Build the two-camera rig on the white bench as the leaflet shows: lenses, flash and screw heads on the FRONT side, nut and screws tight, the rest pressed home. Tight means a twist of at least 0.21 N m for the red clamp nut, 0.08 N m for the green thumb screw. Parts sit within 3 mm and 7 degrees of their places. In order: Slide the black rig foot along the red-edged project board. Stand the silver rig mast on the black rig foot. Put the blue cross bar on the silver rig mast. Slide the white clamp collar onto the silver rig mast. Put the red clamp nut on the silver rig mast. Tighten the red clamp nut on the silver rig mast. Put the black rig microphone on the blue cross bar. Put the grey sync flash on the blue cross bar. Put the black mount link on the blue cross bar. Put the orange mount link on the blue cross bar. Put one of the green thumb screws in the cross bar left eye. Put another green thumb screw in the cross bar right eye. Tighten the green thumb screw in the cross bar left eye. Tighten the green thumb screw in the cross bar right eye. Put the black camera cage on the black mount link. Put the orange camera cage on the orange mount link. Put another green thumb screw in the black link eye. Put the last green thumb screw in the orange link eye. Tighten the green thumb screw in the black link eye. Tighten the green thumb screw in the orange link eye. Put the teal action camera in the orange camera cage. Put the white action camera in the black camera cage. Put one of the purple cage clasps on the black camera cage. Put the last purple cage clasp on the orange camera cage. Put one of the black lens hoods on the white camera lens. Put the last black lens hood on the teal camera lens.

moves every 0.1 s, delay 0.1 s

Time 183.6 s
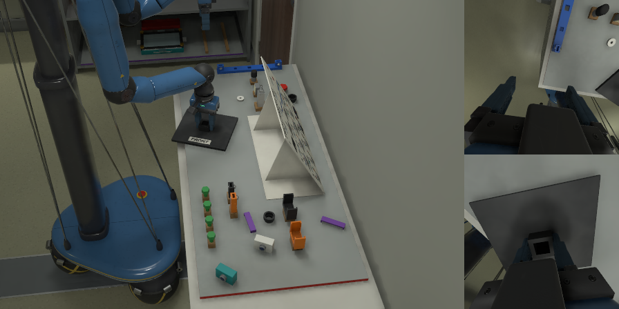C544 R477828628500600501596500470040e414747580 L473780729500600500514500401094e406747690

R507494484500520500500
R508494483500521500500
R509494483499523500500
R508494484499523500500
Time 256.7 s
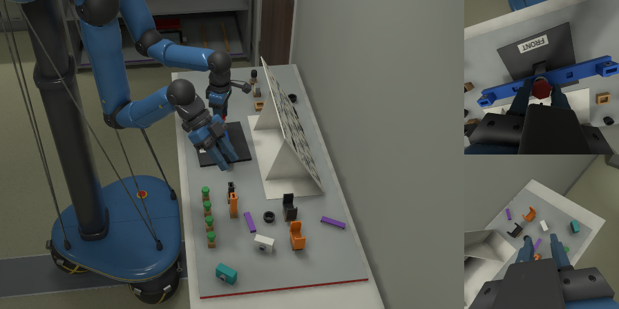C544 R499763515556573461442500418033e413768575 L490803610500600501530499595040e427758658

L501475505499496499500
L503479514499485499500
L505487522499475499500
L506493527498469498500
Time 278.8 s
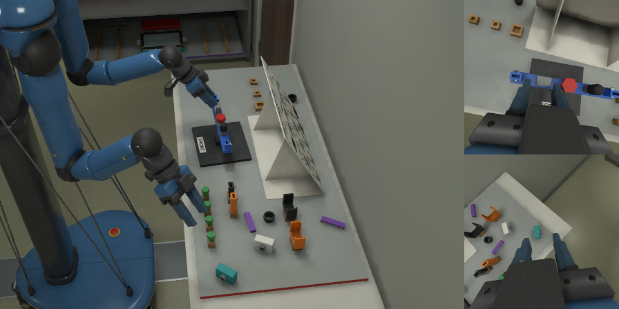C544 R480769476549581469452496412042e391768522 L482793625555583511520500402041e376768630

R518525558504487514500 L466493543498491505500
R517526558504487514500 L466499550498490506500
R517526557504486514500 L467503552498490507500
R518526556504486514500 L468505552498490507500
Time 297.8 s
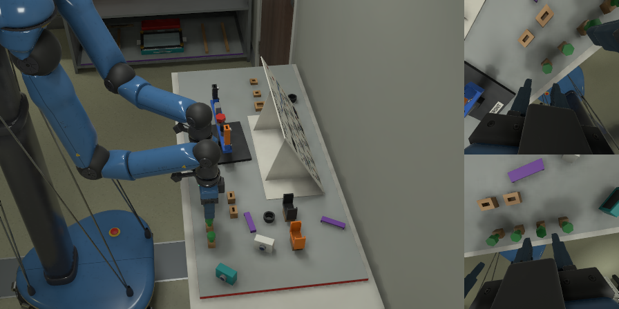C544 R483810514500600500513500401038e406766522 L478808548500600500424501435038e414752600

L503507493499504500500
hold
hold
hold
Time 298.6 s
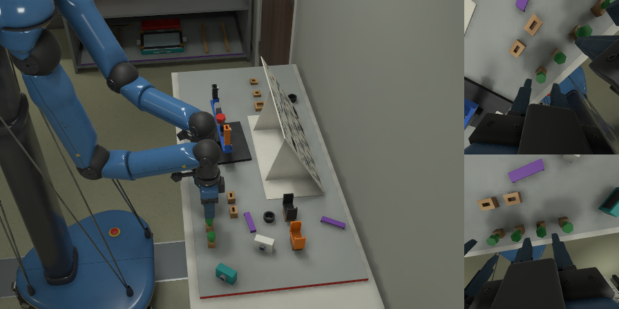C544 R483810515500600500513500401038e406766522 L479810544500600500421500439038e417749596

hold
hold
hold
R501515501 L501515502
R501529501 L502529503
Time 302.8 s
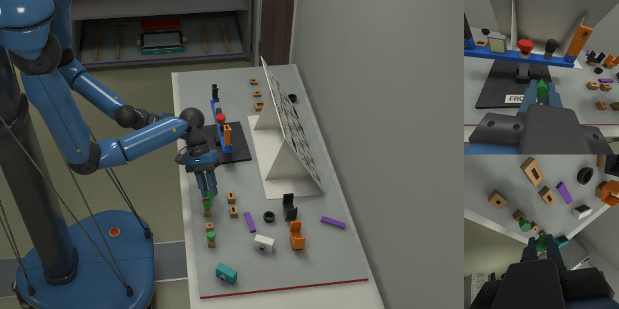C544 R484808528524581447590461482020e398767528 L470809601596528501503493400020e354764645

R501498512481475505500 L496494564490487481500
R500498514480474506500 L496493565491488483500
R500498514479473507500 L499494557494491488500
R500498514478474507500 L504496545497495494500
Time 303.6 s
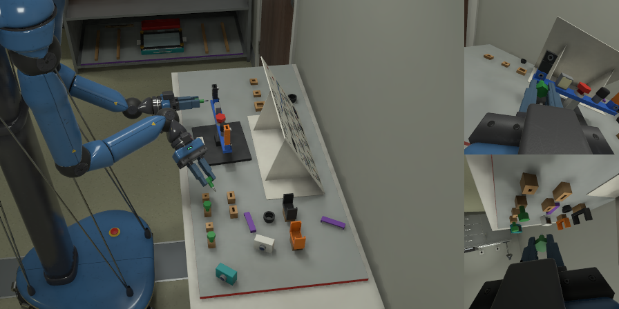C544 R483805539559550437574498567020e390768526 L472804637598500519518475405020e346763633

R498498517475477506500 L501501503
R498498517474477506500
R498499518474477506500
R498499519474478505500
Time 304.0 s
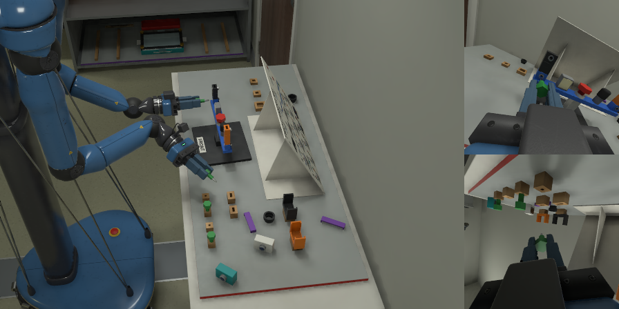C544 R482804547577533445544534583020e387768522 L472804637598501519518475405020e346763633

R498500519473479504500 L501502502
R498500520472479503500
R497501521472479503500
R496500522472480502500
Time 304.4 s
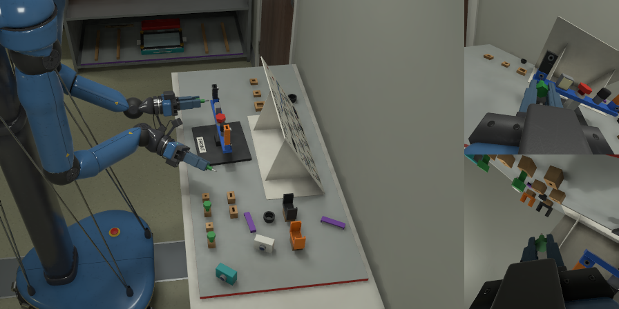C544 R481804555591518462516570570020e384767518 L472804637598501519518475405020e346763633

R496501523471481501500
R497502523470481500500
R498501524470481500500
R498502524471481499500
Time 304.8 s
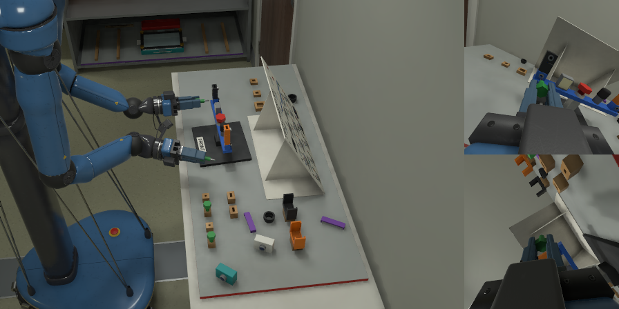C544 R479804565599507484499594534020e382767515 L472804637598501519518475405020e346763633

R499502524471482497500
R501502523471483496500
R504503519474484496500
R507503514479487496500
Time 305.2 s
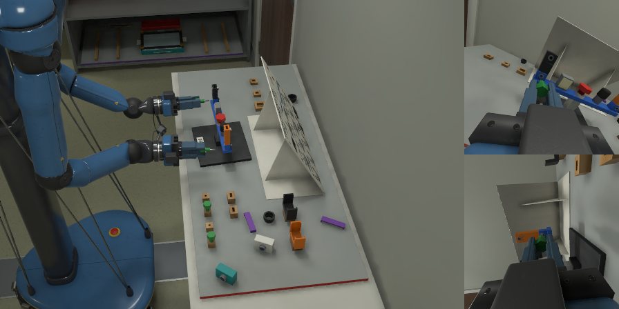C544 R479804575600501509500599490020e380767513 L472804637598501519518475405020e346763633

R511502509488492498500
R512500506496497499500
R508500503
hold
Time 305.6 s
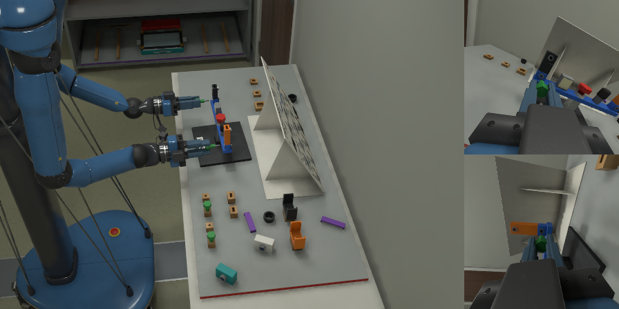C544 R483804578598500519505597474020e380767514 L472804637598501519518475405020e346763633

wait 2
R501501501
hold
L501502503
hold
L501502503
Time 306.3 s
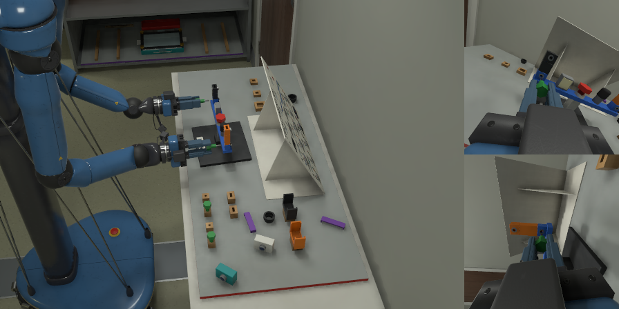C544 R483804578598500519505597475020e380767515 L472804637598501519518475405020e346763633

hold
hold
R505501502 L505501504500500499500
R509500502500501501500 L510500505
R511500502 L512501505
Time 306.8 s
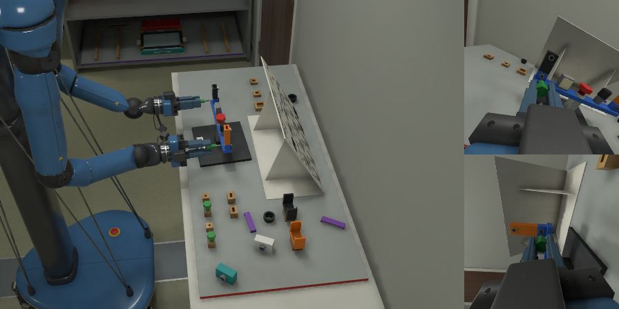C544 R484804578598500519505597475020e380767515 L473804637598500519518475405020e347764632

R511501503 L511502504
R511502504 L511502504
R510501503 L511501504
R506501502
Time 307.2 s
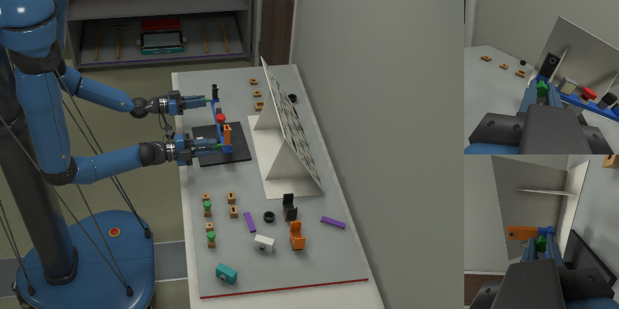C544 R489804579598500518504597475020e382767518 L477804638598500519518474405020e351765631

L503501503
hold
hold
R502501502522500504500 L503502503522500503500
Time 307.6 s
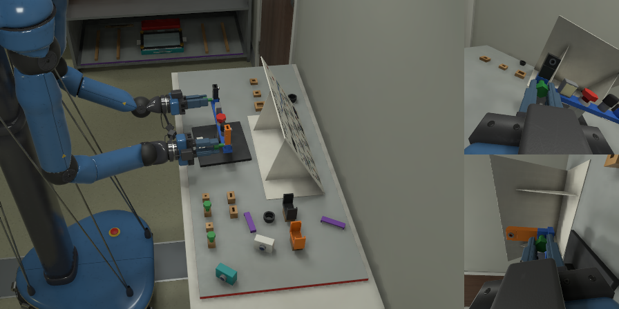C544 R489804579598501518504597475020e383767519 L478804638598500519518475405020e352765631

R502502502544500508500 L503502503545500508500
R503502502551500509500 L503502503553500510500
R503502502552500510500 L503502503553500510500
R503502502553500510500 L503502503553500510500
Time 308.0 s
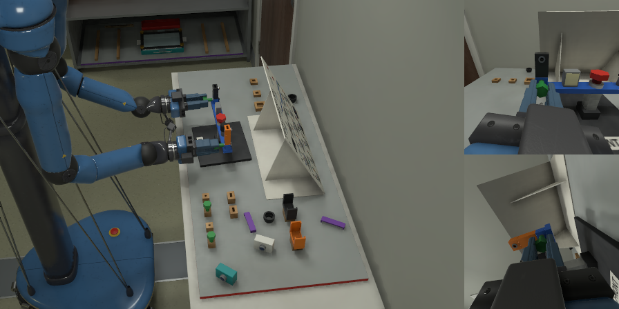C544 R489804579598501518494596526020e383767519 L478804638598500518518528406020e352765631

R502502502553500509500 L503502503554500510500
R502502503553500509500 L503502503554500509500
R503501503553500510500 L503502503553499509500
R503501503553500510500 L503502503553499510500
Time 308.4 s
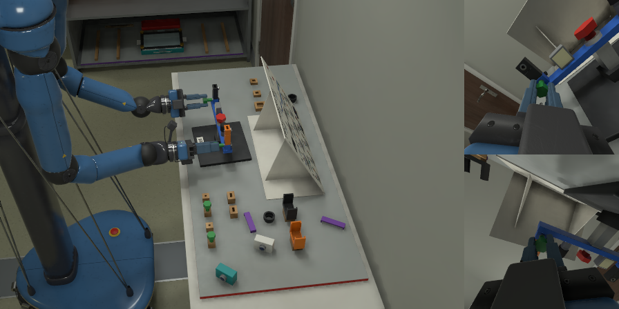C544 R489805579598501518484546587020e383767519 L478804638598500518508589456020e352765631

R503501503552500509500 L504502503554500510500
R502501503552500509500 L504502503554500510500
R503501503553501510500 L504502503554500510500
R503501503553500510500 L504502503553500510500
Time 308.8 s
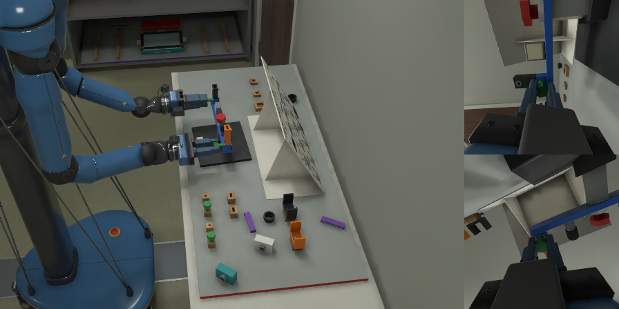C544 R489805579598501518483468593020e383767519 L478804638598500519493593535020e352765631

R503501503553500509500 L503502503554500509500
R503501503552501509500 L503502502554500509500
R503500502552501510500 L504501502554500510500
R503500502552500510500 L504501502554500510500
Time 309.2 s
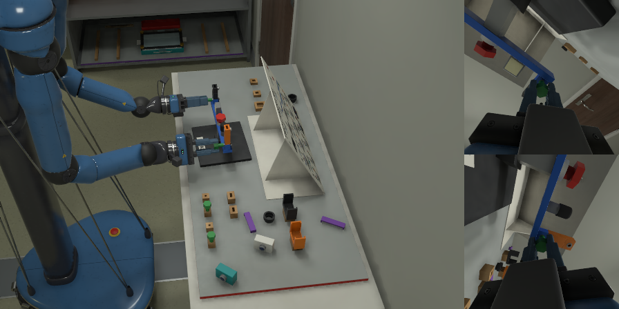C544 R489804579598501518493409541020e383767519 L478804638598500519483538591020e352765631

R503500502553500510500 L503502502553500509500
R503500502553501509500 L503502502553500509500
R503500502552501510500 L503502502554500509500
R503500502552500510500 L503502503554500510500
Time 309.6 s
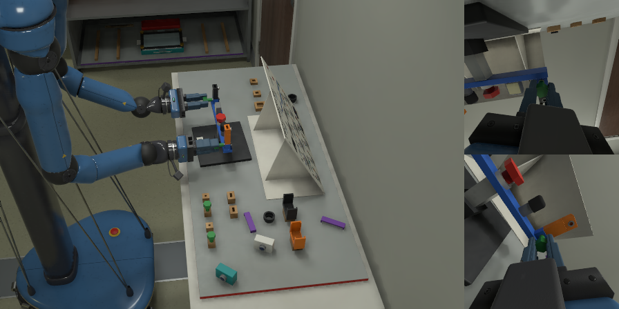C544 R489804579598501519508407463020e383767519 L478804638598500519483458589020e352765631

R503501501553501510500 L503501502553500510500
R503501501553501510500 L503501502553500510500
R503501501553501509500 L503502503554500510500
R503501501552501509500 L503502503554500509500
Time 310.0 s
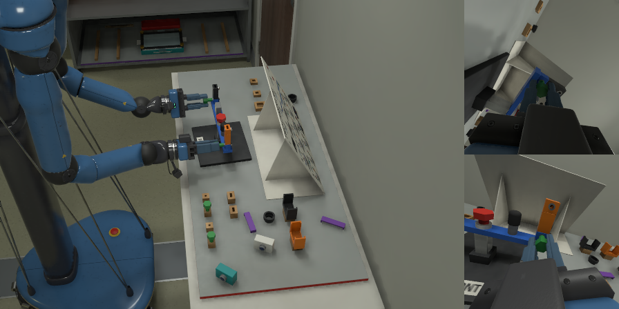C544 R489804579598501519518464408020e383767519 L479804638598500519495405530020e352765631

R503501501552500510500 L503502503554500510500
R503501501552500510500 L503502503554500510500
R503501501549501509500 L503502503550500509500
R503501501531501506500 L503502503531500505500
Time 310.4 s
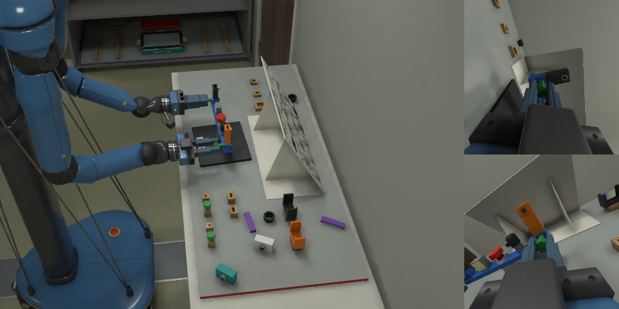C544 R490804579598501519517543411020e383767519 L479804638598500519509413451020e352765631

R503501501511500502500
L503501503502499500500
hold
hold
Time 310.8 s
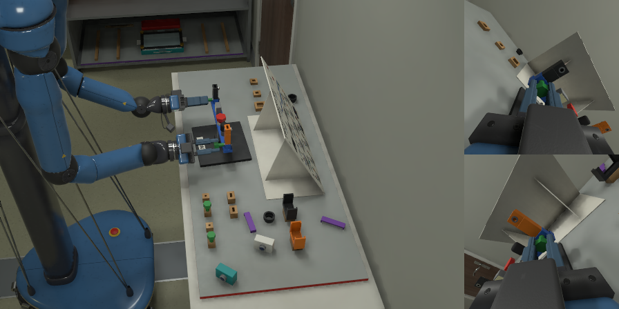C544 R490804579598501519513566426020e383767519 L479804638598500519514430429020e352765631

L502502503500500500500
hold
hold
R502501501
R502501501499500499514 L502502502500500500514
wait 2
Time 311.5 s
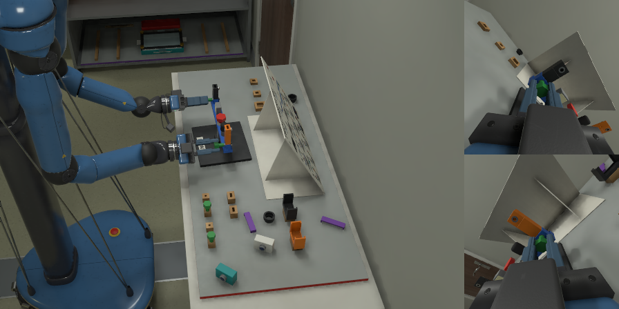C544 R490804579598501519513566426020e383767519 L479804638598500519514431429020e352765631

hold
L501502503
hold
R500501502499500500500 L500501502498500500500
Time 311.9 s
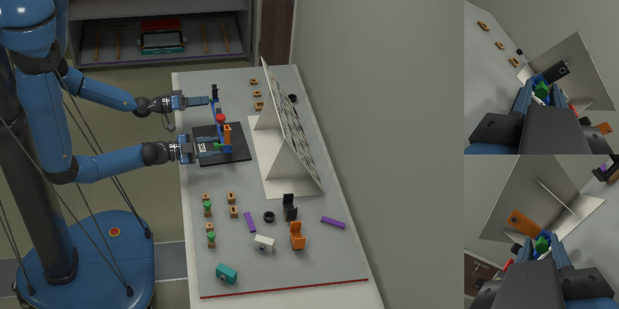C544 R490804579598501519514566426034e383767519 L479804638598500519514431429034e352765631

R500501502483500497500 L500501502483500496500
R501501501463500493500 L501501502464500492500
R501501501452500491500 L502502503453499490500
R501501501449500490500 L502502502448500490500
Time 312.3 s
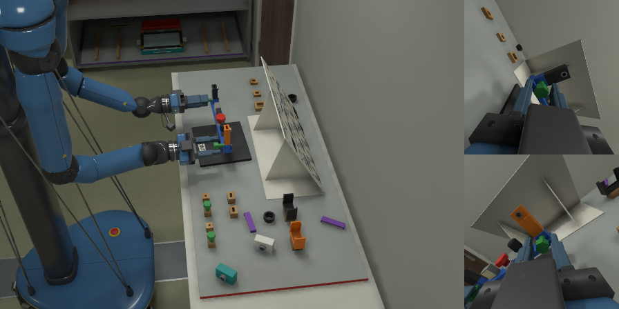C544 R490804579598500519517542411034e383767519 L479804638598500519509413451034e352765631

R501501502447500490500 L501502502446500490500
R501501501446500490500 L500501503446500490500
R500501501446500490500 L501501502446500489500
R500501501446500490500 L501501502446500489500
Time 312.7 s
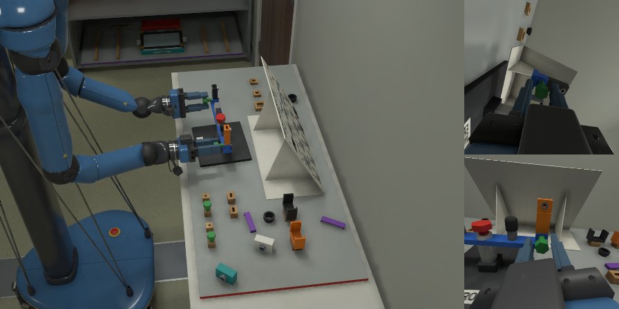C544 R490804579598500519517463409034e383767519 L479804638598500519494404529034e352765631

R501502502446500490500 L501502502446500490500
R501502502446500490500 L501502502447500490500
R501501502446500490500 L501502502447500490500
R500501501446500490500 L501502503446500490500
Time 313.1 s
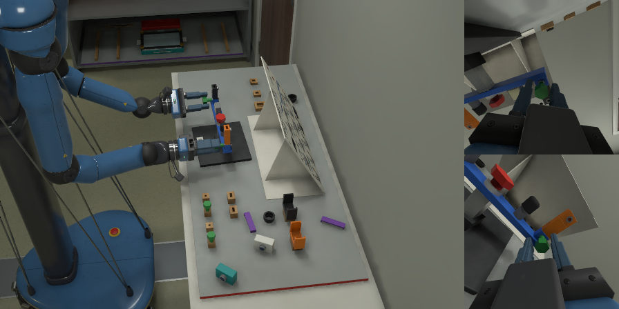C544 R490804579598500518507406466034e383767519 L479804638598499519482458589034e352765631

R500501501446500490500 L500501503446500489500
R501501501446500490500 L500501502446500489500
R501501501447499490500 L501502502446500490500
R501501501447499490500 L501502502446500490500
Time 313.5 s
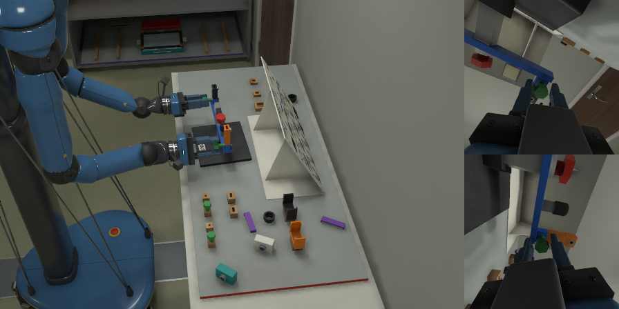C544 R490804579598500518492412546034e383767519 L479804638598499519483539590034e352765631

R501501501446500490500 L501501502446500490500
R501500501446500490500 L501501502447500490500
R500501502446500490500 L501502503447500490500
R500501501447500490475 L501502503447500490475
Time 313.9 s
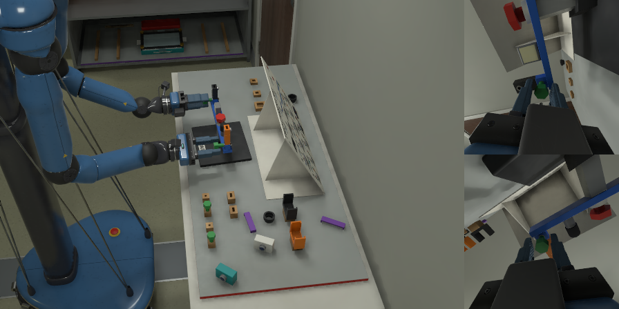C544 R490804579598501519482475595034e383767519 L479804638598500519494595532034e352765631

R501501501461500492500 L501501502460500492500
R501501501482500497500 L501501502482500496500
hold
hold
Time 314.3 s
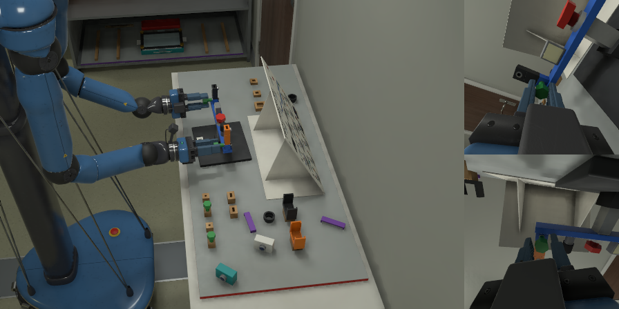C544 R490804579598500518483532593027e383767519 L479804638598499519505597477021e353765631

hold
hold
R501501501514500503500 L501502502514500503500
R501501501536500507500 L501502502536500507500
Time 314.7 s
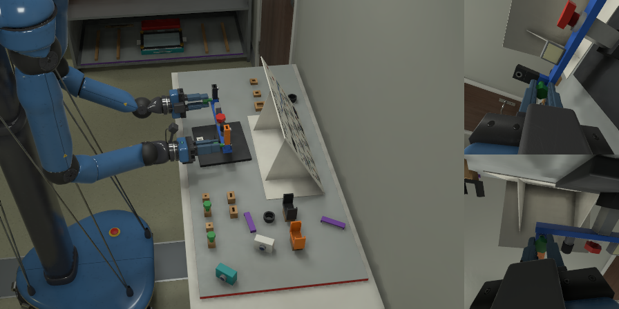C544 R490804579598501518483529594020e383767519 L479804638598499519505598480020e353765631

R501501501550500509500 L501502502549500510500
R501501502553500510500 L501502502553500511500
R501501502553500510500 L501502503554500511500
R501501502554500510500 L501502503554500511500
